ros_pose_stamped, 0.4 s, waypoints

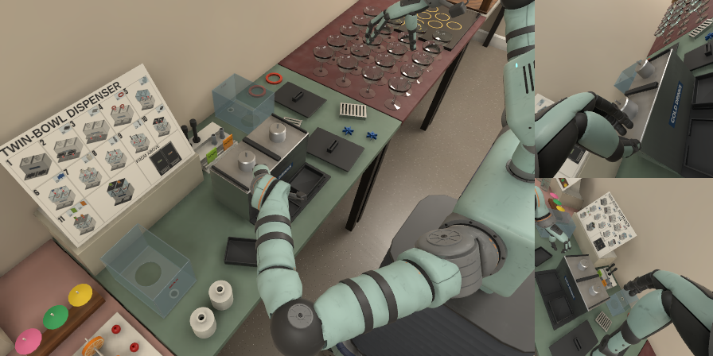R 403 -99 1323, 0 0 -100, 91 42 0, 81, tips 13 -10 103, 18 89 104, 3 90 105. L 517 227 1013, 21 -14 -97, -78 57 -25, 16, tips 13 -25 104, 18 -54 105, 3 -54 105. Base. Camera 124 684 1807, 39 -48 -78, -77 -64 1
right_pose: {position: {x: 0.4029, y: -0.0991, z: 1.3234}, orientation: {x: 0.537, y: 0.844, z: 0.000, w: 0.000}}
right_gripper: {position: 0.0806}
right_thumb: {thumb_x: 0.0127, thumb_y: -0.0104, thumb_z: 0.1033}
right_index: {index_x: 0.0178, index_y: 0.0891, index_z: 0.1043}
right_middle: {middle_x: 0.0034, middle_y: 0.0897, middle_z: 0.1053}
left_pose: {position: {x: 0.5175, y: 0.2270, z: 1.0125}, orientation: {x: -0.450, y: 0.884, z: -0.110, w: 0.060}}
left_gripper: {position: 0.0162}
left_thumb: {thumb_x: 0.0128, thumb_y: -0.0247, thumb_z: 0.1041}
left_index: {index_x: 0.0179, index_y: -0.0535, index_z: 0.1055}
left_middle: {middle_x: 0.0035, middle_y: -0.0535, middle_z: 0.1050}
base: {forward: 0.0000, left: 0.0000, turn_left: 0.000}

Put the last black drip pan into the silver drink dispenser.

right_pose: {position: {x: 0.4028, y: -0.0990, z: 1.3235}, orientation: {x: 0.537, y: 0.844, z: 0.000, w: 0.001}}
right_thumb: {thumb_x: 0.0126, thumb_y: -0.0103, thumb_z: 0.1033}
right_index: {index_x: 0.0178, index_y: 0.0890, index_z: 0.1043}
right_middle: {middle_x: 0.0034, middle_y: 0.0896, middle_z: 0.1053}
left_pose: {position: {x: 0.4816, y: 0.3149, z: 0.9048}, orientation: {x: -0.308, y: 0.944, z: -0.109, w: 0.035}}
left_gripper: {position: 0.0159}
left_thumb: {thumb_x: 0.0129, thumb_y: -0.0245, thumb_z: 0.1041}
left_index: {index_x: 0.0179, index_y: -0.0536, index_z: 0.1054}
left_middle: {middle_x: 0.0034, middle_y: -0.0536, middle_z: 0.1050}
